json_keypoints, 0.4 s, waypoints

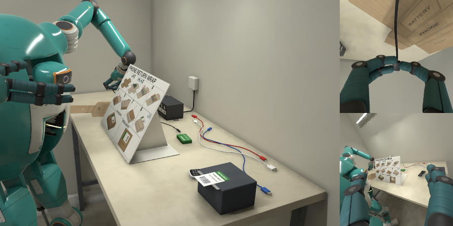R 364 -309 361, 26 96 -9, 92 -28 -27, 126, tips 0 -75 146, 12 74 147, -12 74 147. L 30 607 94, -58 30 -75, -50 -87 4, 7, tips 0 14 130, 12 -7 131, -12 -13 132. Base. Camera 783 -806 497, -27 91 -32, 96 29 1
{"right": {"points": [332.2, -423.8, 372.2, 296.3, -288.2, 381.1, 430.9, -328.8, 341.3], "thumb": [0.0, -74.9, 145.6], "index": [11.5, 73.6, 146.7], "middle": [-11.5, 73.6, 146.7]}, "left": {"points": [100.4, 570.3, 184.7, 23.6, 595.2, 94.9, 36.9, 618.2, 93.8], "thumb": [0.0, 14.1, 129.7], "index": [11.5, -6.5, 130.7], "middle": [-11.5, -12.5, 132.0]}, "base": [0.0, 0.0, 0.000]}

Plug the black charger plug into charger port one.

{"right": {"points": [332.7, -424.0, 371.6, 296.8, -288.5, 380.5, 431.4, -329.0, 340.6]}, "left": {"points": [125.4, 546.3, 197.3, 81.7, 587.9, 93.1, 99.2, 597.3, 91.4], "thumb": [0.0, 9.3, 127.4], "index": [11.5, -3.7, 129.2], "middle": [-11.5, -6.5, 129.1]}, "base": [0.1, -0.1, 0.000]}
